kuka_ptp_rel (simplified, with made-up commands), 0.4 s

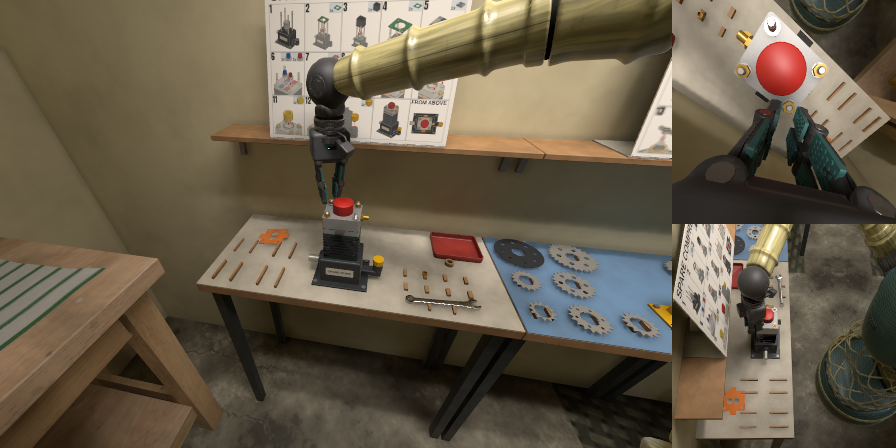R joints 138 19 57 98 -46 -75 46, 688 28 221, 0 1 -100, -22 97 1, 19. Torso joints 443. Camera 138 1 509, 82 2 -57, 2 -100 0

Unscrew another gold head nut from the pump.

PTP_REL {A1 3.04, A2 -1.16, A3 -4.42, A4 0.36, A5 3.55, A6 2.63, A7 17.77}
GRIP(0.4)
